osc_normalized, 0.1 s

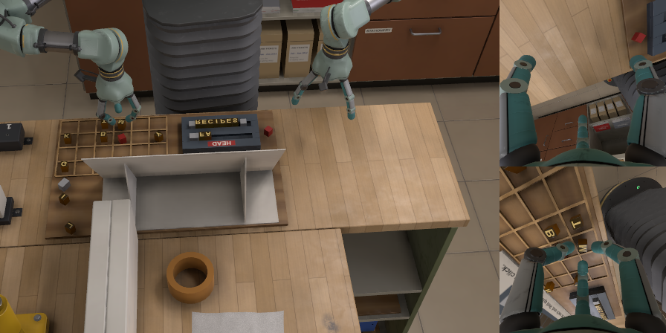R 343 -259 908, 0 0 -100, -56 83 0, 31, tips 0 -23 147, 20 12 147, -20 12 147. L 443 260 990, 0 0 -100, 0 -100 0, 142, tips 0 82 147, 71 -41 147, -71 -41 147. Base. Camera 1572 -190 2214, -60 14 -78, 19 98 2

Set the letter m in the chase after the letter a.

[-0.002, 0.001, -0.045, 0.008, -0.008, 0.028, 0.57, 0.000, 0.000, 0.000, 0.000, 0.000, 0.000, 0.000, 0.000, 0.000, 0.000, 0.000, 0.000, 0.000, 0.000, 0.000, -1.00, 0.000, 0.000, 0.000, 0.000, 0.000, 0.000, 0.000, 0.000, 0.000, 0.000, 0.000, 0.000]
